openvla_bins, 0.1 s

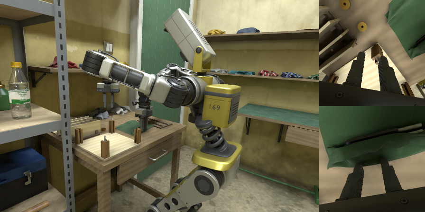R -91 126 1033, -6 98 21, 47 -16 87, 30. L -274 -4 976, -6 98 21, 100 4 8, 24. Base. Camera 1182, 6 -97 -22

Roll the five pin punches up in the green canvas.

127 128 128 128 128 128 69 128 128 128 128 128 128 55 128 128 128
